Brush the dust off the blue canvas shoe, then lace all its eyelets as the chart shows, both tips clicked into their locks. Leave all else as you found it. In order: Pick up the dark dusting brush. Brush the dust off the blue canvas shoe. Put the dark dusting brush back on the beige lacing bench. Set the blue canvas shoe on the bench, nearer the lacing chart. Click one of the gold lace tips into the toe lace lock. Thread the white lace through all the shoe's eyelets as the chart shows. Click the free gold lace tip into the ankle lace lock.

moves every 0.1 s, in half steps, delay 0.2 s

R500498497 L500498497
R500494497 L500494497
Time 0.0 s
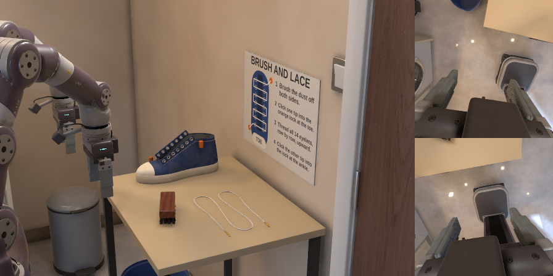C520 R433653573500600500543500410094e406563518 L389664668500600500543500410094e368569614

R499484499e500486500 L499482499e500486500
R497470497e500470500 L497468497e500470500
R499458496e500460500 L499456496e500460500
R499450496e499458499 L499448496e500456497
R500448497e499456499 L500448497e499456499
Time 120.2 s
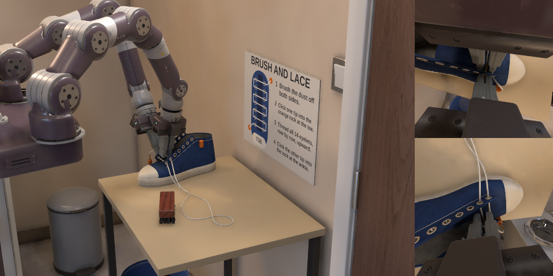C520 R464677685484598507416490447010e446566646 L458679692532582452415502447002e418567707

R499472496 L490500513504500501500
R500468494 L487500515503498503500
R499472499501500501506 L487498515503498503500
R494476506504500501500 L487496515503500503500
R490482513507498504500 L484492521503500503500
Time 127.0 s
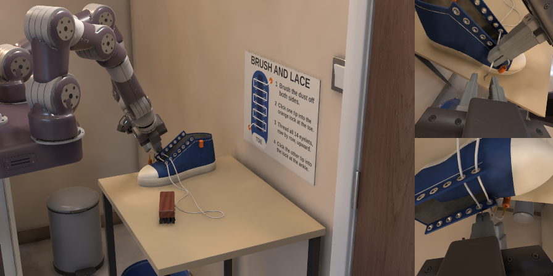C520 R458675696518580557415542468001e425574626 L451680704545568442425493434024e410574724

L509502480
L507502482500500500500
L504500490
L501498496
hold
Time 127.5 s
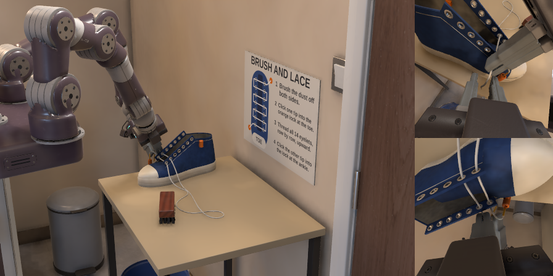C520 R458675696518580557415542468001e425574626 L454682700546567441425493434024e413577721

L499498499500500500487
hold
hold
hold
L500498497500500500489
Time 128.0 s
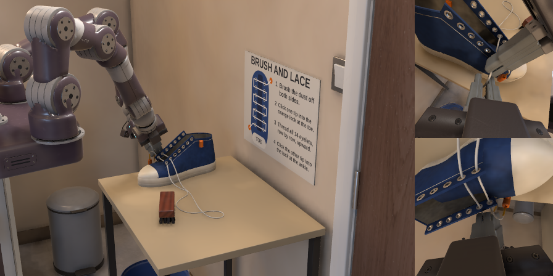C520 R458675696518580557415541468001e425574626 L454682700546567441425492434011e413577721

hold
hold
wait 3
R500498497500500500513
hold
hold
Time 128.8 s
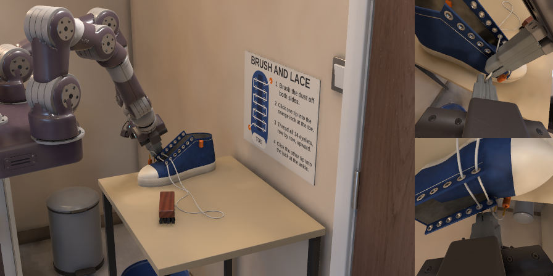C520 R458675696518580557415541468001e425574626 L454682699546566441425492434002e413577721

hold
R501488493 L491490508507500504500
R507468484e507464499 L479476530521500513500e496482496
R511454477e510448496 L470464544530498519500e479430484
R513450473e509448489 L463458548532496521500e475422480
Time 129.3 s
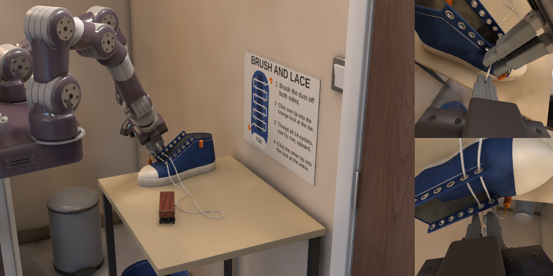C520 R458674695518580557415541468014e425573626 L453681701544570443426493433002e413576721

R511456477494490494512 L452446553528490523500
R510466482480470486500 L437430565522480523500
R507474484470454479500 L426420570520474523500
R507476487468446476500 L423416573518470521500
R506478489468446479500 L426420567518472519500
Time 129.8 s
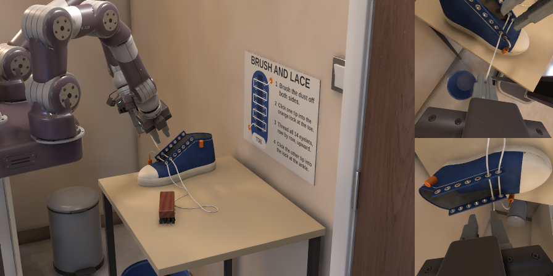C520 R462663690516584552424544453026e428559625 L440666717534588467435497424002e403554717

R504480487472450483500 L433428560518474516500
R504482487475452486500 L437434556517474514500
R504484490476452487500 L439432555515474513500
R503488489476450490500 L437432556515474510500
R502488487475446491500 L433428560518472510500
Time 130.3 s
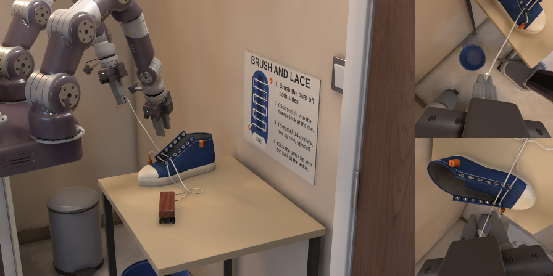C520 R463657687511593535464536414026e436544637 L422647734527596490456503410002e385535710

R506484486475442491500 L427420563521470510500
R507484484473438493500 L423416567521468510500
R509486486473436496500 L422414572523466509500
R507490490473434498500 L420414573524466507500
R506492492476434501500 L422414572524466504500
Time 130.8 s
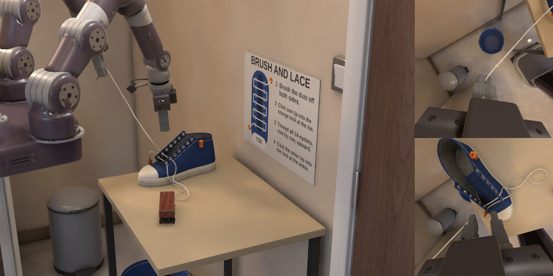C520 R465653684505599516517515402026e437542639 L403626751520597513482516403002e369524699

R504494493487434501500 L422414572524468502500
R506496494504434501500 L422412572525468500500
R506500494514434500500 L420412570527466499500
R506504494518434499500 L420410570528468497500
R504508496520434497500 L420412570528468497500
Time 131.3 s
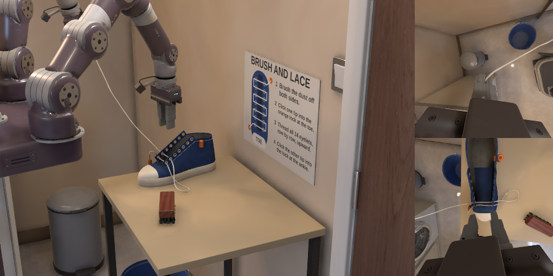C520 R466652683499600507571506430026e439544640 L383604771512592538510537408002e360520690

R504510499520434494500 L420412573528470495500
R506512500521432493500 L420412573530470493500
R506514500521434490500 L422412572530470490500
R504514499521434487500 L420410570530472490500
R504514499523434486500 L420410570531474489500
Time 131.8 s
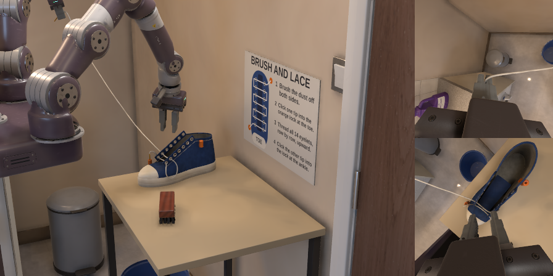C520 R468655683494597523599509487026e443544637 L362581791502579561537557426002e356519687

R503510500520448489500 L435426556527480490500
R501504499511472492500 L464462527514488494500
L489486506
R500498497
hold
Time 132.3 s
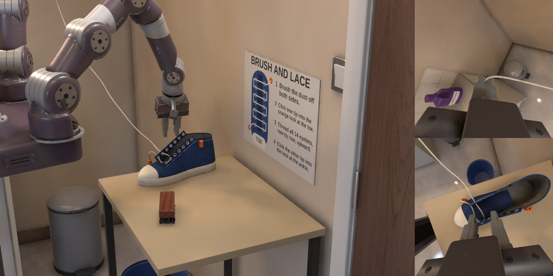C520 R469658684491594534596498530026e447546636 L347565804497566575552565445002e353520692

hold
hold
hold
hold
hold
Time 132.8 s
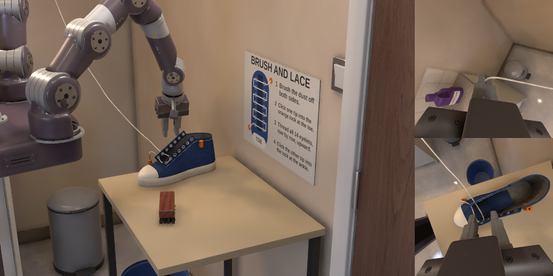C520 R469658684491594534596498529026e447546636 L347565804496566575552565446002e353520692

hold
R499506499510476493500 L531530466490492487500
R500514500518454487500 L566564435478482474500
R503524500513466490500 L581576423472478469500
R501530501504488496500 L581576423469478469500
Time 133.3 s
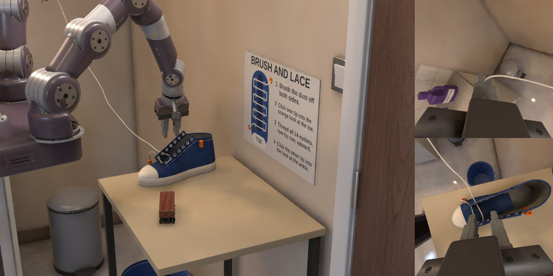C520 R468659684490592537591493541026e448547636 L351570800497569572559559445002e354520690

R496532504 L580578424468478470500
R494530506 L577578424468476473500
R493530504 L577578424468476473500
R494528503 L581578423469474474500
R497518500 L581578423468474476500
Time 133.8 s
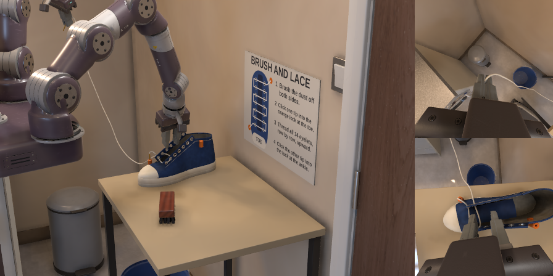C520 R468668685489591539586489549026e451553638 L373591781504586551582526450002e357519686

L580578421466474477500
L580578421465472479500
R500498497 L578576423465470481500
L578578423466470483500
L581578423465472484500
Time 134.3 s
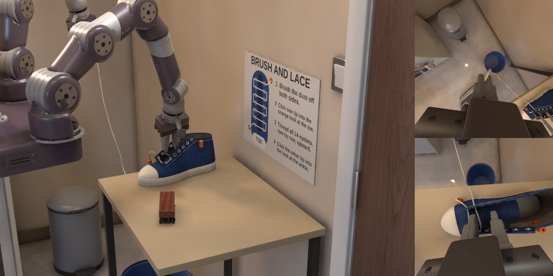C520 R468671686489591539586489549026e452557640 L395612761512596526596497471002e363521691

L581576423465470484500
L581576423465470487500
L578576423463470488500
L578576423463470491500
L580576424463470491500
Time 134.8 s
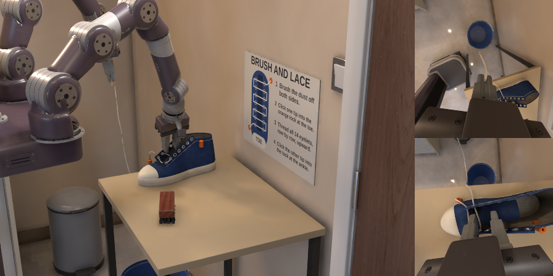C520 R468671686489591539586489549026e452557640 L416633742519598500598481502002e375527701

L580576424463470494500
L580576424462470495500
L578576423462470495500
L578576423462472498500
L576572426462474498500
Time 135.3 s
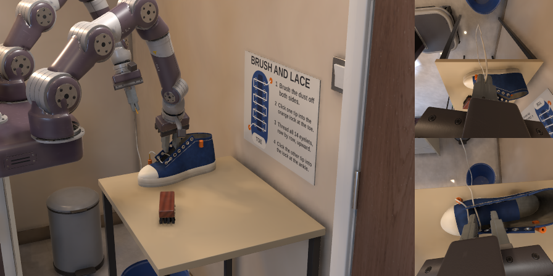C520 R468671686489591539586489549026e452557640 L438655722526593473592485535002e394541710

L561560434465482493500
L546548444466490486500
L536538448466496480500
L530530454468498479500
L517518472480498486500
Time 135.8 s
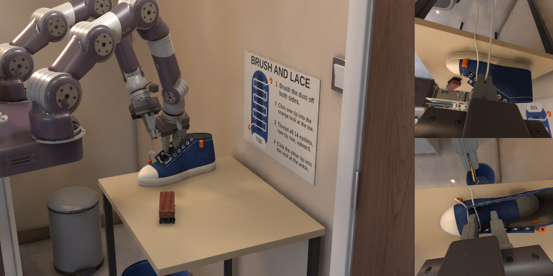C520 R468671686489591539586489549026e452557640 L454672705535578449585496553002e409562715

L506506489
hold
hold
hold
hold
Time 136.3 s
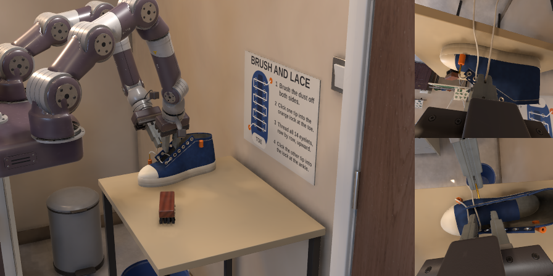C520 R468671686489591539586489549026e452557640 L458675700542569441584495554002e412571717

hold
hold
hold
hold
hold
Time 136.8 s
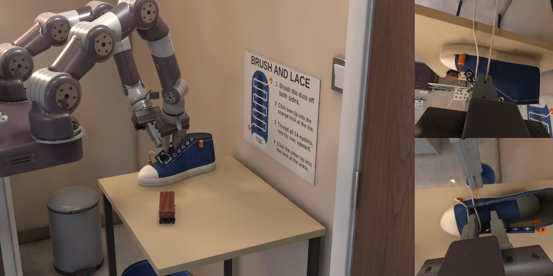C520 R468671686489591539586489549026e452557640 L458675700542569441584495554002e412571717

hold
hold
hold
hold
L499500499
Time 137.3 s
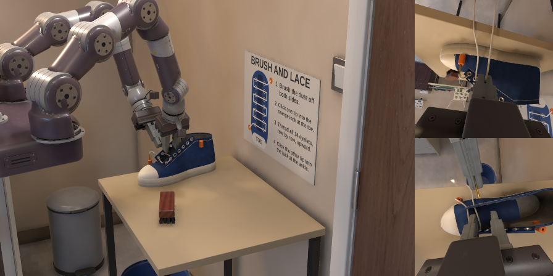C520 R468671686489591539586489549026e452557640 L458675700542569441584495554002e412571717

L501508496500500497500
L503518492
R499500499 L504516490
L504508490
L504502490500500497500
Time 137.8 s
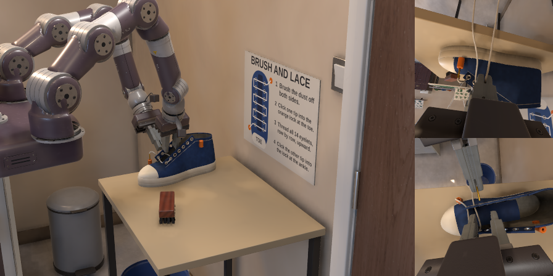C520 R468671686489591539586489549026e452557640 L458678699542568440584495554002e413574717

R500500497 L503500489
L504498487
L507498487
L509498486
L507496484
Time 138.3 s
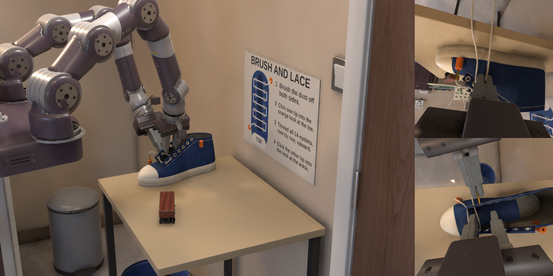C520 R468672686489591539586489549026e452557640 L460678696543568440584494554002e414575716

R499500499500498500500 L503496489
hold
hold
hold
hold
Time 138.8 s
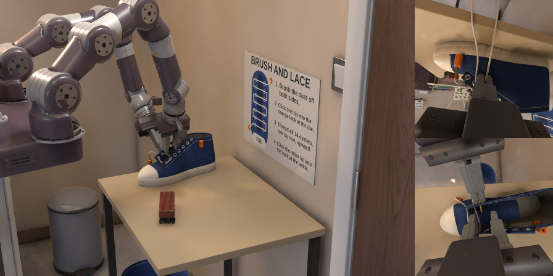C520 R468672686489591539586489550026e452557640 L461678694543568440584494554002e416575714

hold
hold
hold
hold
hold
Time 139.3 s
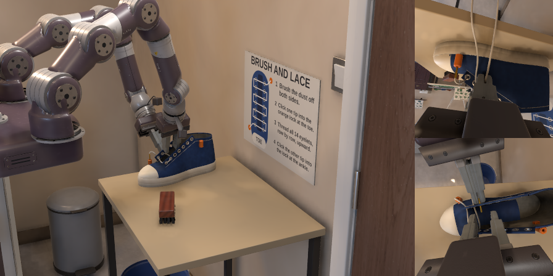C520 R468672686489591539586489550026e452557640 L461678694543568440584494554002e416575714

hold
hold
hold
hold
hold
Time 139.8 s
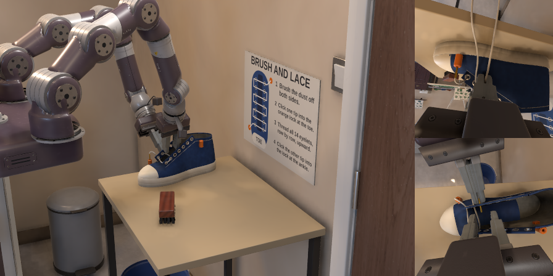C520 R468672686489591539586489550026e452557640 L461678694543568440584494554002e416575714

hold
R494510503503496500483
R491520508504492501500
R491520508503492500500
R493514507
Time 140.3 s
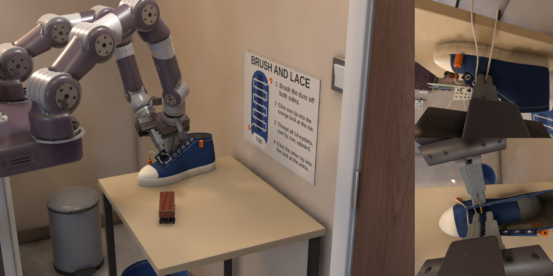C520 R468673687488591540585489552008e452558640 L461678694543568440584494554002e416575714

R494508503
R496502499501500501500 L499498499
hold
hold
hold
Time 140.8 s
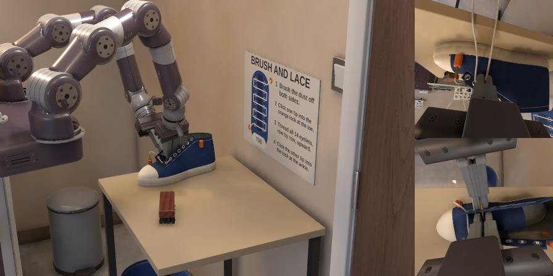C520 R467676688486590541584489554008e453562642 L461678694543568440584494554002e416575714

R499498499500500500492
hold
hold
hold
hold
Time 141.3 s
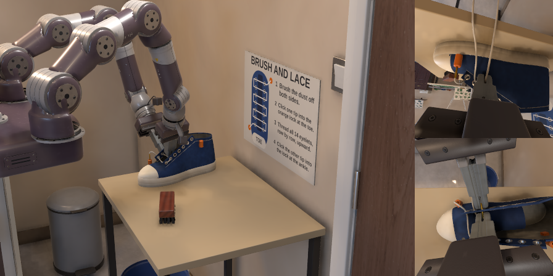C520 R467676688486590541584489554002e453562642 L461678694543568440584494554002e416575714

hold
hold
hold
hold
hold
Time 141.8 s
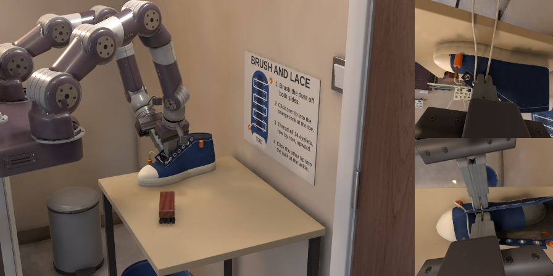C520 R467676688486590541584489554002e453562642 L461678694543568440584494554002e416575714

hold
L499498499500500500510
hold
hold
hold
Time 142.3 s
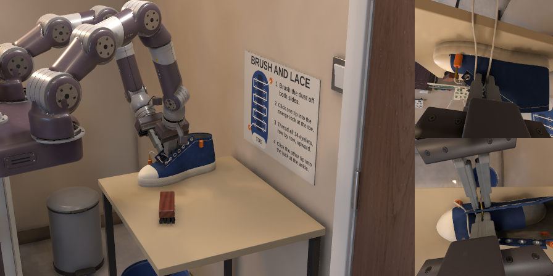C520 R467676688486590541584489554002e453562642 L461678694543568440584494554012e416575714

R499498496494500497500 L497496500
R503494492483500489500 L496488504
R506490489473500481500 L494480506500500503500
R507488487470500481500 L494474503500500506500
R506488489473500481500 L497472500501502507500
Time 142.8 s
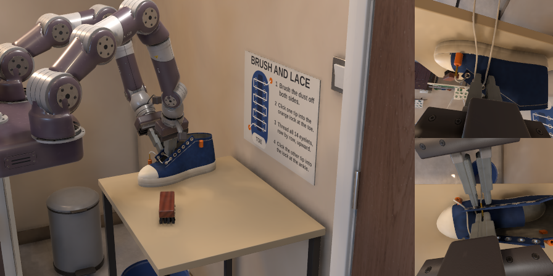C520 R467676687491594533583489555002e452560643 L461677695543568440584494554012e415574714

R506490492475500483500 L499472499501502510500
R504490493476500484500 L499474496501502510500
R504488493477500483500 L499474496501504510500
R503488494482502487500 L499476496
R503486494490502493500 L501482493500500503500
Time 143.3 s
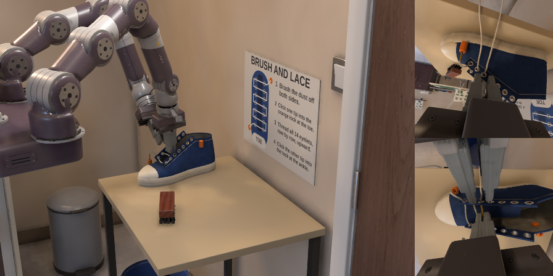C520 R469673685505599510581490557002e445557648 L461670695537571441585500553012e414567712

R501486496497500497500 L503486492499500501500
R500484497 L506490492
R500486497507500504500 L503492492507500507500
R497492497521500516500 L501494490523500517500
R497494497534500523500 L503496489534502526500
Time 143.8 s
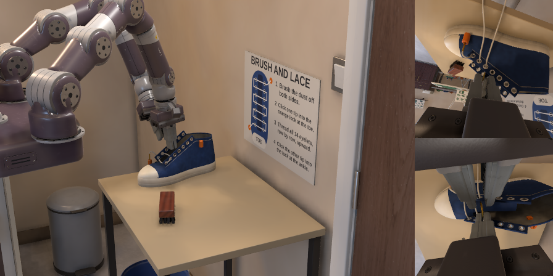C520 R470670684510599504581490558002e442556649 L461666694534573440585503552012e414564710

R500492497538500524500 L504496487537502529500
R501494496539500523500 L504498490538500530500
R500494500539500523500 L503498492539500529500
R500494503534500520500 L503498494535500524500
R501494501520500511500 L501498496520500514500
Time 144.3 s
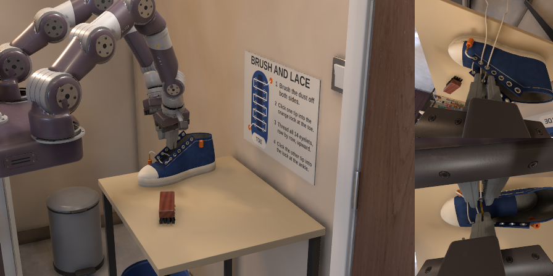C520 R469669684490594533583489555002e450554641 L462666692513593466585508553012e417556698

L499498499
hold
hold
hold
hold
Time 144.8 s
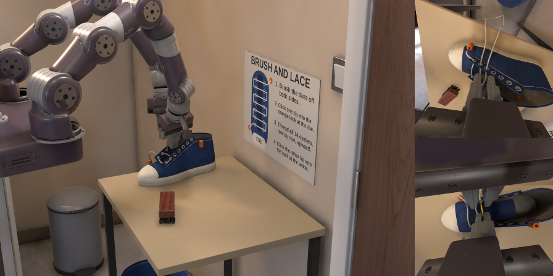C520 R470668684484588544584489553002e455556637 L463666691505597477584509554012e419555691

hold
hold
hold
hold
hold
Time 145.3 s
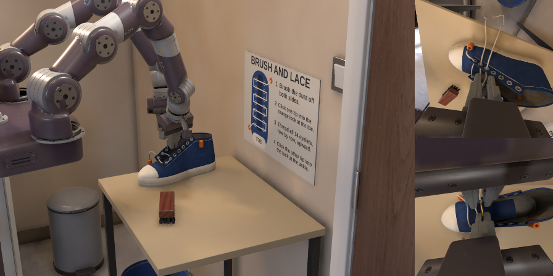C520 R470668684484588544584489553002e455556637 L463666691505597477584509554012e419555691

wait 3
L500506497
L503514497
hold
L499502499501502499500
hold
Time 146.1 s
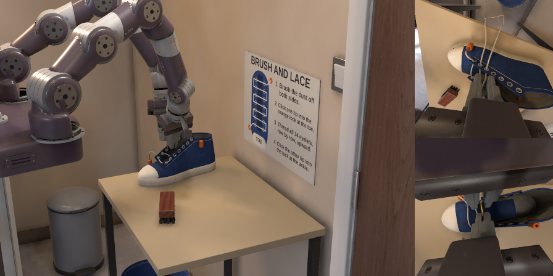C520 R470668684484588544584489553002e455556637 L463667691504597477584509554012e420557691

L499498499500500500488
L499498499
hold
hold
hold
